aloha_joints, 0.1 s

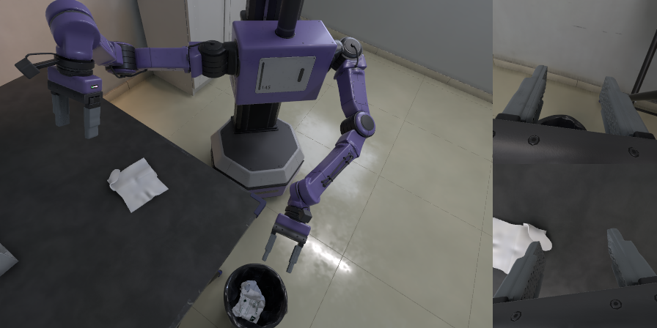R joints 93 92 131 96 20 143 -27, 405 -595 857, 39 -26 -88, -56 -83 0, 70. L joints 69 1 104 58 10 30 43, 719 -151 607, 78 -54 -31, -57 -82 0, 60. Torso joints 373. Camera 884 -335 1342, -55 18 -82, 19 98 9
[1.197, 0.011, 1.807, 1.011, 0.171, 0.529, 0.750, 0.64, 1.618, 1.603, 2.289, 1.673, 0.356, 2.496, -0.464, 0.74, 0.373]

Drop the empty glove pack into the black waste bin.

[1.185, 0.171, 1.805, 1.264, 0.133, 0.637, 0.762, 0.64, 1.618, 1.604, 2.289, 1.674, 0.356, 2.495, -0.464, 0.74, 0.373]
